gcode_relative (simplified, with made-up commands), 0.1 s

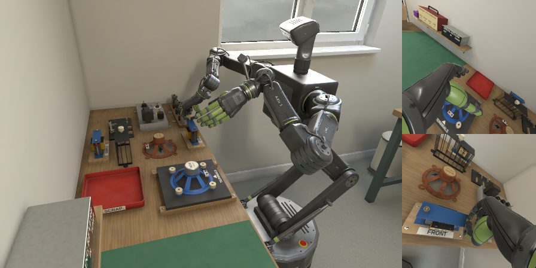R 459 -217 91, -1 0 -100, 96 -28 -1, 0, tips 17 36 106, 19 56 108, 7 45 63, -10 42 56, -22 42 51. L 499 172 322, 66 -51 -56, -61 -79 1, 96, tips 15 12 123, 21 -106 124, 4 -106 125, -13 -107 122, -28 -104 102. Base. Camera 751 971 698, -25 -84 -49, -96 28 2

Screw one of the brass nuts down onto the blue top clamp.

T1 G91 G1 X-0.1 Y0.6 Z0.0 A-0.4 B-0.2 C-11.7 S0.0
